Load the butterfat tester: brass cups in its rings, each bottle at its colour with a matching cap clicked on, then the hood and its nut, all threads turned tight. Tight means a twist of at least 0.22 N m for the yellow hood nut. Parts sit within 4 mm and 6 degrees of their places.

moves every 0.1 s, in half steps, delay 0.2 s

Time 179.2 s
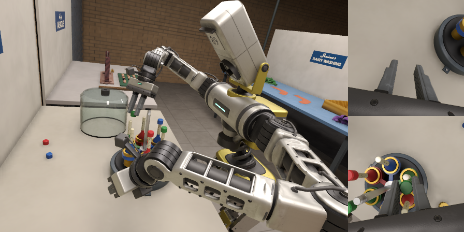C523 R473586440480591463412500548022e493540532 L479603361453577544569500572030e572559312

R494510490
R497512496
R500512500
R502512501
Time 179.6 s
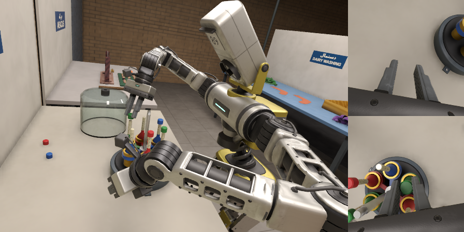C523 R471588437480591463412500548022e491540529 L479603361453577544569500572030e572559312

R500514500
R500514500
R499512502
R499510502
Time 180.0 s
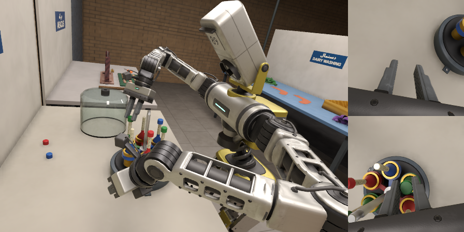C523 R472591437480591463412500548022e491541529 L479603361453577544569500572030e572559312

R500506500
hold
hold
R500510500
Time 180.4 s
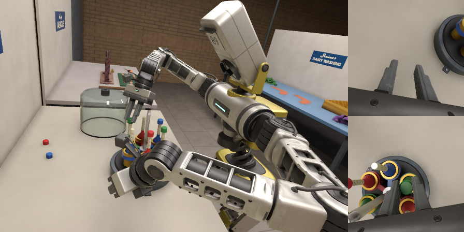C523 R472592437479590463412500548022e491541530 L479603361453577544569500572030e572559312

R500514500
R500518500e499498497
R500522500
R500526500
R501528503
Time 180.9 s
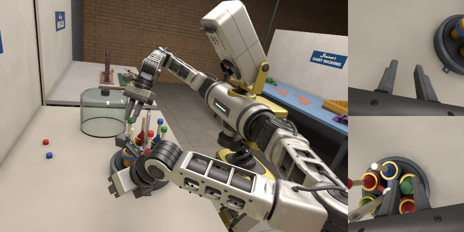C523 R471592437479590462412500548022e491541530 L479603361453577544569500572030e572559312

R501528503
R500530500
hold
R500528500
R500520500
R500508500
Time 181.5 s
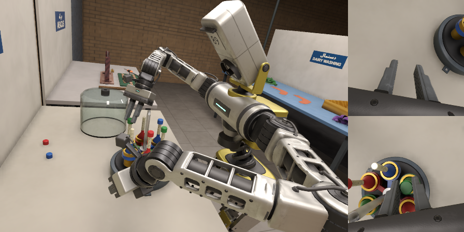C523 R472592437478590461412499548022e491541530 L479603361453577544569500572030e572559312

R500490500
R502472501
R500460500 L500498500
R500466500
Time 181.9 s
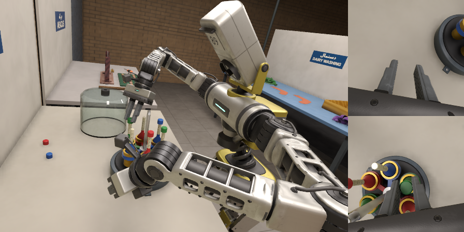C523 R472589437480591463412500548022e492540530 L479603361453577544569500572030e572559312

R500482500
hold
hold
hold
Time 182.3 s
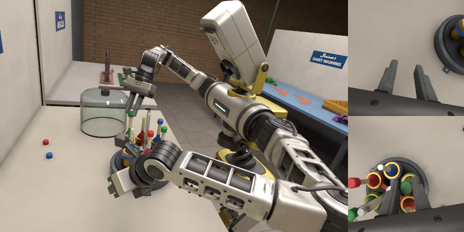C523 R472585437480591463412500548022e492538529 L479603361453577544569500572030e572559312

R500512500
R500522500
R500528500
R500526500
R500522500
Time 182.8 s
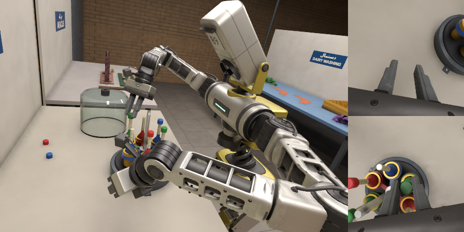C523 R472588437480591463412500548022e491540529 L479603361453577544569500572030e572559312

R500516500500500500514
hold
hold
hold
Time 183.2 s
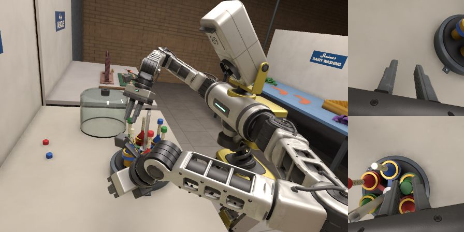C523 R472592437480591463412500548036e491541529 L479603361453577544569500572030e572559312

hold
hold
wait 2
R500482500
R497466501e506482496
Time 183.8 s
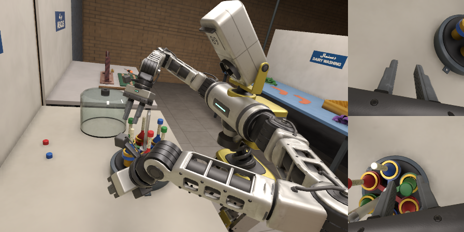C523 R472592437480591463412500548036e491541530 L479603361453577544569500572030e572559312

R486466497499504502500
R470478494496510503500
R441502489494516504500
R419530484491518505506
